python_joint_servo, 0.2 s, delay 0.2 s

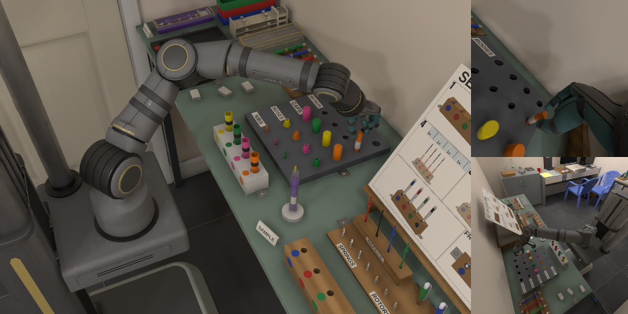R joints 147 -55 102 80 81 60 -50, 615 -82 60, 0 0 -100, 100 1 0, 12, tips 12 22 105, 13 57 106, 6 37 63. Torso joints 401. Base. Camera 57 -767 872, 24 65 -72, 92 -38 -4
arm.servo_j([2.561, -0.952, 1.779, 1.396, 1.406, 1.053, -0.877])
arm.gripper.move(0.012)
arm.move_thumb(0.012, 0.022, 0.105)
arm.move_index(0.013, 0.057, 0.106)
arm.move_middle(0.006, 0.037, 0.063)
torso.move(0.401)
base.move(0.000, 0.000, 0.000)

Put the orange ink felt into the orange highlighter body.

arm.servo_j([2.559, -0.952, 1.779, 1.401, 1.410, 1.048, -0.882])
arm.gripper.move(0.003)
arm.move_thumb(0.012, 0.028, 0.105)
arm.move_index(0.013, 0.050, 0.106)
